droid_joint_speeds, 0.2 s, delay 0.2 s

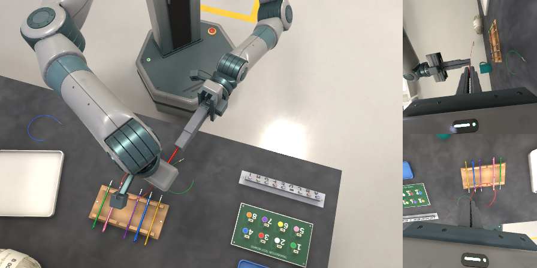R joints 99 40 -87 54 90 -101 74, 751 -443 1023, 0 0 -100, -86 -50 0, 2. L joints 49 -8 -54 81 -149 24 94, 696 -346 1015, 50 -87 0, 3 2 -100, 4. Torso joints 653. Camera 947 -422 1775, -31 17 -94, 48 88 0

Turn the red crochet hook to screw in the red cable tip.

[0.00, 0.00, 0.00, -0.01, 0.00, 0.00, 0.00, 1.00, 0.06, 0.03, -0.09, -0.02, -0.06, -0.07, -1.97, 1.00, -0.003]
